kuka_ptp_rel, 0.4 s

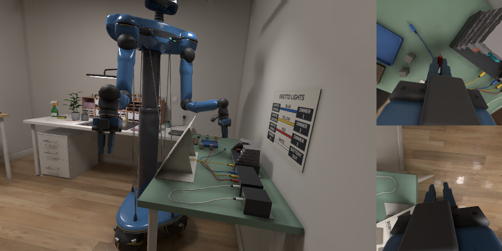R joints 17 18 85 0 -84 5, 592 -375 179, 31 -10 -95, -37 -93 -3, 22. L joints 20 -2 105 -9 -97 55, 414 375 144, 6 19 -98, 97 -24 1, 11. Torso joints 844. Base. Camera 1275 -411 422, -85 49 -20, 48 87 8

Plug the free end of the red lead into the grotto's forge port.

R: PTP_REL {A1 -0.03, A2 0.09, A3 -0.18, A4 -0.02, A5 0.06, A6 0.03}
L: PTP_REL {A1 -5.41, A2 2.49, A3 -8.69, A4 2.31, A5 6.53, A6 -11.87}
L: GRIP(0.5)
